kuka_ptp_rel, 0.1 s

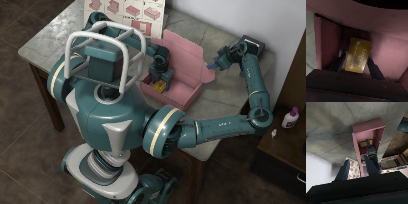R joints 91 51 -84 90 -59 71 -52, 511 -157 238, 2 63 -77, -100 5 1, 44. L joints 88 20 -113 94 87 -67 72, 437 57 18, -1 1 -100, -4 -100 -1, 66. Torso joints 349. Base. Camera -570 -594 1569, 48 33 -82, 55 -83 -1

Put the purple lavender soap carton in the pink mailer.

L: PTP_REL {A1 0.74, A2 0.30, A3 0.51, A4 0.65, A5 0.55, A6 -0.73, A7 0.07}
